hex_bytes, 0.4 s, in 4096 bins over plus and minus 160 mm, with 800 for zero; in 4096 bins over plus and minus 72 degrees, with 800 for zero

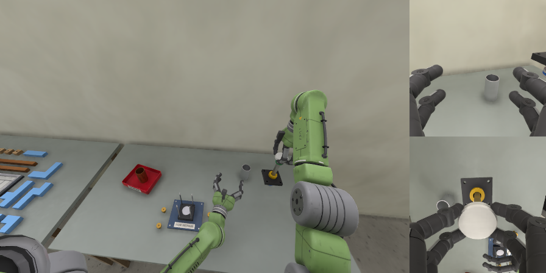R 330 477 429, 0 100 0, -10 0 -99, 32, tips 18 -24 145, 18 24 145, -18 23 145, -18 -23 145. L 122 628 407, 39 9 92, 92 0 -39, 90, tips 19 53 147, 18 -53 147, -18 -53 147, -18 53 147. Base. Camera 844, 0 64 76, 100 0 0

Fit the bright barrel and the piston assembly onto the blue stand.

800800800800800800DCB80080080080080080080080080080080080080080080080080080048E8008008008008008008008008008008008008487AF801
